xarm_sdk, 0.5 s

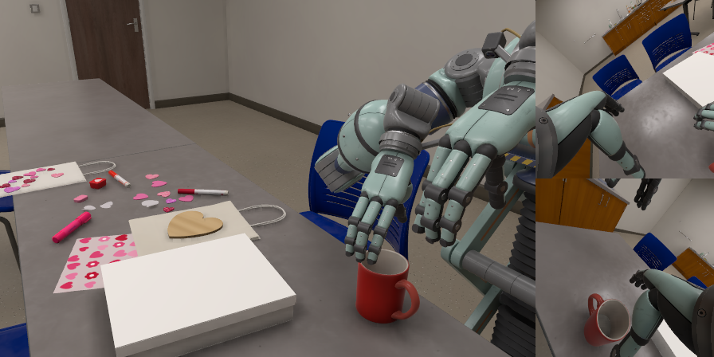R 467 -44 133, 2 0 -100, 90 43 2, 96, tips 15 -31 112, 21 124 112, 4 124 113, -13 125 110. L 544 128 276, 0 0 -100, -100 0 0, 96, tips 15 12 123, 21 -106 124, 4 -106 125, -13 -107 122. Camera 930 378 480, -47 -80 -37, -86 51 -1
right.set_servo_cartesian([467.4, -44.1, 133.3, 179.1, 0.6, 115.6])
right.set_gripper_position(850)
right.move_thumb(15.3, -30.8, 111.9)
right.move_index(20.9, 123.8, 112.4)
right.move_middle(3.7, 124.3, 113.1)
right.move_ring(-12.6, 125.1, 109.7)
left.set_servo_cartesian([543.9, 127.5, 276.5, 180.0, 0.1, -89.9])
left.set_gripper_position(850)
left.move_thumb(15.0, 12.0, 123.1)
left.move_index(21.1, -105.6, 124.2)
left.move_middle(4.0, -106.2, 125.3)
left.move_ring(-12.6, -106.9, 121.5)

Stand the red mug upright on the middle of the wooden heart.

right.set_servo_cartesian([466.1, -36.1, 117.6, 179.1, 0.4, 115.5])
right.move_thumb(15.2, -23.8, 115.8)
right.move_index(20.9, 115.8, 117.4)
right.move_middle(3.7, 118.3, 118.2)
right.move_ring(-12.6, 117.1, 115.7)
left.set_servo_cartesian([543.8, 127.2, 276.6, 180.0, 0.0, -89.9])
